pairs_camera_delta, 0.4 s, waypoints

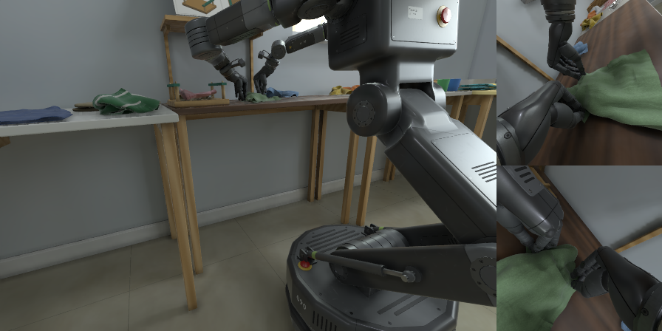R 63 -369 1207, 4 95 31, -70 -20 68, 0, tips 15 34 125, 25 48 125, 3 50 127, -13 47 121, -27 49 109. L -22 -329 1147, 15 87 47, -56 47 -68, 0, tips 12 -43 123, 18 -50 125, 4 -50 124, -12 -47 122, -28 -49 109. Base. Camera 848, -3 -95 -32

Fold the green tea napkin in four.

R: position x=+22 y=-11 z=+5 rotation rx=+0.1 ry=+2.6 rz=+1.4 thumb thumb_x=+2 thumb_y=+25 thumb_z=-9 index index_x=-6 index_y=-11 index_z=-5 middle middle_x=+1 middle_y=-9 middle_z=-5 ring ring_x=+0 ring_y=+0 ring_z=+0 little little_x=+0 little_y=+0 little_z=+0 | L: position x=+0 y=+1 z=+1 grip=+1 thumb thumb_x=+5 thumb_y=-19 thumb_z=-8 index index_x=+1 index_y=+15 index_z=-6 middle middle_x=+1 middle_y=+4 middle_z=-2 ring ring_x=+0 ring_y=+0 ring_z=+0 little little_x=+0 little_y=+0 little_z=+0 | base forward=+0 left=+0 turn_left=+0.0
